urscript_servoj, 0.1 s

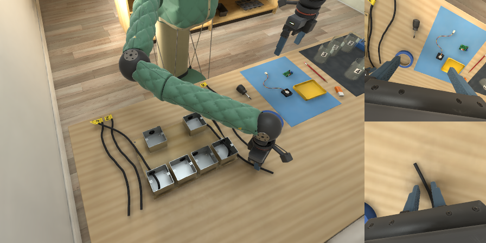R joints 76 44 -76 71 77 -76 -169, 1001 -388 830, 23 7 -97, 26 -96 -1, 26. L joints 100 19 -85 92 -81 97 -106, 768 -87 1081, 0 0 -100, 0 100 0, 110. Torso joints 584. Camera 1070 -815 1539, -45 35 -82, 59 81 2
servoj([1.3350, 0.7615, -1.3347, 1.2435, 1.3374, -1.3303, -2.9428]) # right
rq_move(194) # right
servoj([1.7465, 0.3296, -1.4906, 1.6102, -1.4071, 1.6969, -1.8437]) # left
rq_move(0) # left
set_torso([0.584])

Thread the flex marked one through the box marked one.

servoj([1.3229, 0.7543, -1.3374, 1.2331, 1.3234, -1.3155, -2.9371]) # right
rq_move(201) # right
servoj([1.7470, 0.3299, -1.4903, 1.6119, -1.4069, 1.6971, -1.8421]) # left
